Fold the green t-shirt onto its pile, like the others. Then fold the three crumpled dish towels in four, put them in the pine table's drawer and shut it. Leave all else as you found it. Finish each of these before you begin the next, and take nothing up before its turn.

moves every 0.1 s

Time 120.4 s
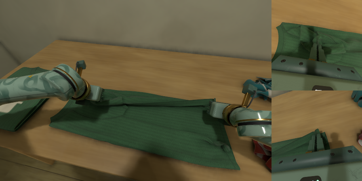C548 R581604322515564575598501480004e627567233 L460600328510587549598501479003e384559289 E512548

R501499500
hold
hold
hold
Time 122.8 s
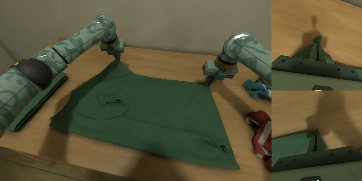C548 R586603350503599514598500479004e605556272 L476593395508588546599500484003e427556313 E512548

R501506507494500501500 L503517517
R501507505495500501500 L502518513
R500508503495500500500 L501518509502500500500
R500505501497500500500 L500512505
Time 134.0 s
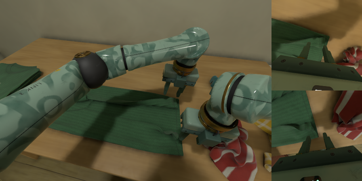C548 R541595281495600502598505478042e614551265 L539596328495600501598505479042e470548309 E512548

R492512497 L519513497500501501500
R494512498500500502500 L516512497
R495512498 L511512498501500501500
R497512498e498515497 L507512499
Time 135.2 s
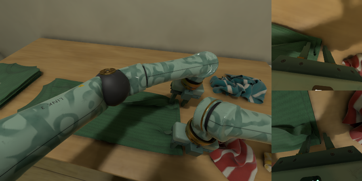C548 R537611280492600502597508478042e612566262 L547611327490599502597511478042e484555300 E512548

R500501500
hold
R500501500500500500492 L500501499500500500492
R499501500 L499501499
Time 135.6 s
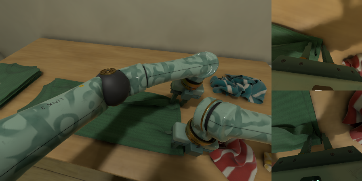C548 R537611280492600502597508478034e612566262 L547611327489599503597511478034e484555300 E512548

R498501500500500500491 L498501500500500500491
R497501501 L497501500
R496501501500500500492 L497501500499500499490
R496501501 L496502501
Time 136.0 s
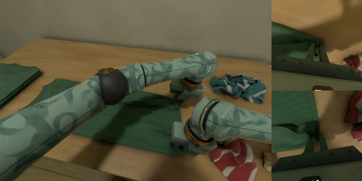C548 R536611281491600502597509479018e611566263 L546611327490599502597510478016e483555301 E512548

R496502501500500500491 L496502501500500500493
R496501501 L496502501
R496502500499500500495 L496502501500500500495
R496502500 L496502501499500500495
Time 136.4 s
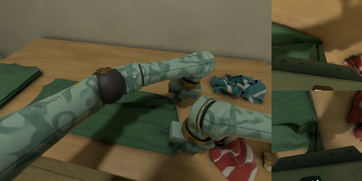C548 R535611281491600502597509479004e610566264 L544611327490599503597511478006e481555302 E512548

R496502500 L495502501
R497502500 L496502500500500500500
hold
L498502501500500500490
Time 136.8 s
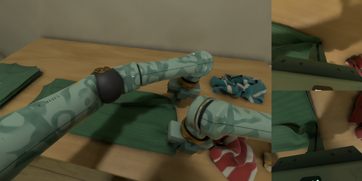C548 R534611281491600502597509479004e609566265 L544611327490599502597510478006e480555303 E512548

hold
hold
L499502500
hold
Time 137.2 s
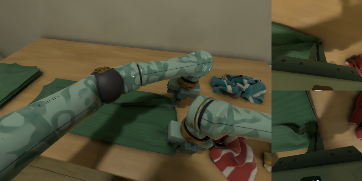C548 R534611281491600502597509479004e609566265 L544611327490599502597510478005e480555303 E512548

hold
R498495500 L498495501
R496487500e496493508 L496488501500500499500
R494482501e494488511 L494482501500500498500
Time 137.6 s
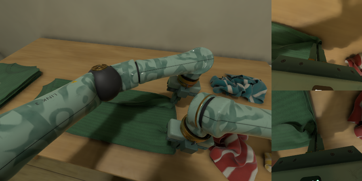C548 R533607281491600502597509479004e608564266 L543607327491600503597510478005e479554303 E512548

R493479501500500499500e493483513 L493480501
R492477501e491479514 L492477501499500498500
R491477501500500499500e490479514 L491477501
R489476502499500499500e488477515 L489476502499500498500
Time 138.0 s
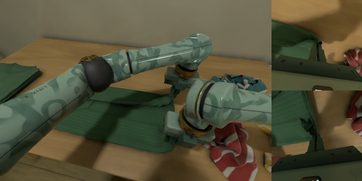C548 R530598282493600502597507479004e605556272 L539598328493600502597507478005e474550307 E512548

R487474502499500498500e486474516 L488475502499500498500
R485472502e483472516 L486472503499500498500
R483471503500500498500e481470516 L484470503499500498500
R481469503499500498500e477468516 L481469504499500498500
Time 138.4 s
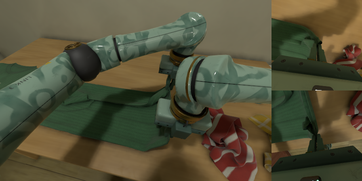C548 R523586283496600501598504478004e598544279 L533586330497600501597504478005e466544311 E512548

R479467504499500498500e475467514 L479468504499500498500
R478466504499500497500e473466512 L478466504499500498500
R478468503 L478466504499500498500
R485480501500500498500 L486478503500500498500
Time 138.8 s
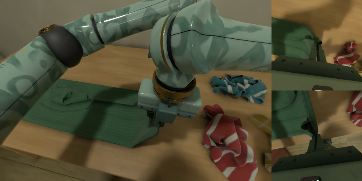C548 R514573285500600500598500478004e587530284 L524572332500600500598500478005e456535314 E512548

R495492501 L495492501
hold
R501500500
hold
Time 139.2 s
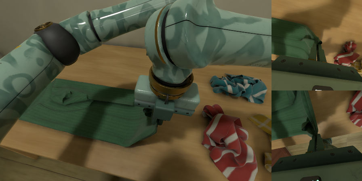C548 R514572285500600500598500478004e585527284 L523572332500600500598500478005e455534314 E512548

hold
R500500499
hold
R499500499
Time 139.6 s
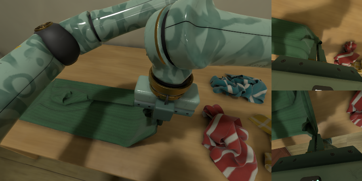C548 R514572285500600500598500478004e585527284 L523572332500600500598500478005e455534314 E512548

hold
hold
hold
hold
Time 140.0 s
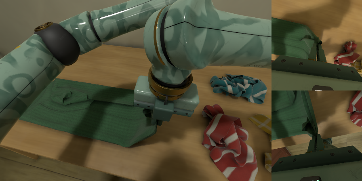C548 R513572285500600500598500478004e585527284 L523572332500600500598500478005e455534314 E512548

hold
hold
hold
hold
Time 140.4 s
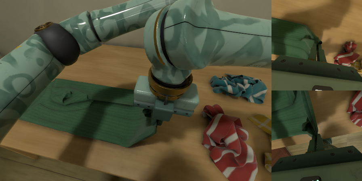C548 R513572285500600500598500478004e585527284 L523572332500600500598500478005e455534314 E512548

B500502500
B500507500
B500516500
B500526500
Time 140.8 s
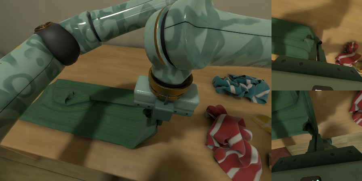C548 R513572285500600500598500478004e584528285 L523572332500600500598500478005e454534315 E512548

B500536500
B500544500
B501550500
B501556500
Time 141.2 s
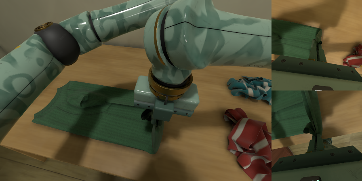C548 R513572285500600500598500478004e588528284 L523572332500600501598500478005e457534314 E512548

B500561500
B500564500
B501566500
B501567500
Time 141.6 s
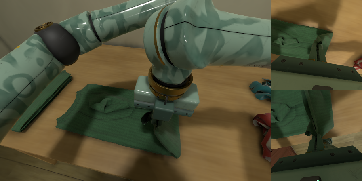C548 R513572285500600500598500478004e588527284 L523572332500600500598500478005e458534314 E512548

B500566500
B500563500
B500559500
B500554500
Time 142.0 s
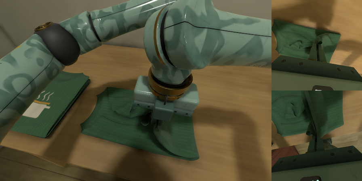C548 R514572285500600500598500478004e588527284 L523572332500600500598500478005e458534314 E512548

B501547500
B501539500
B500531500
B500522500
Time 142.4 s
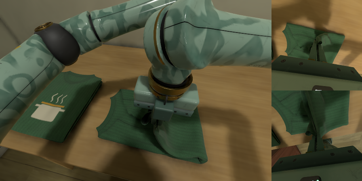C548 R514572285500600500598500478004e586527284 L524572332500600500598500478005e456534314 E512548

B500513500
hold
hold
hold
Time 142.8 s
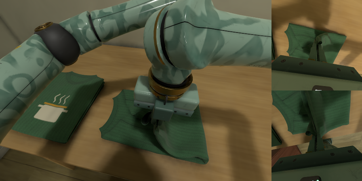C548 R513572285500600500598500478004e585527285 L523572332500600500598500478005e455534314 E512548

hold
hold
hold
hold
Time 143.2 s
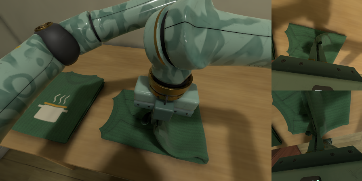C548 R513572285500600500598500478004e585527284 L523572332500600500598500478005e455534314 E512548

hold
hold
hold
hold
